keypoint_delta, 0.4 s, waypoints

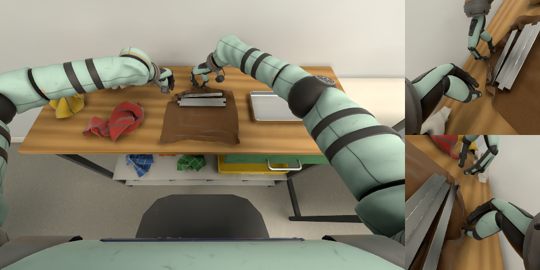R -13 491 497, -2 100 1, -93 -2 36, 15, tips 13 26 104, 18 53 105, 3 53 105. L -126 448 432, 1 100 3, -36 3 -93, 7, tips 13 -30 105, 18 -49 106, 3 -49 105. Base. Head 0 55. Camera 1354, 0 88 47, 100 0 0

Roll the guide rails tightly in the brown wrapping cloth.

R501498500509500497493500503t500497500i500504500m500504500 L500501500499499494503499506t500502500i500498500m500498500 B500500500 E499500
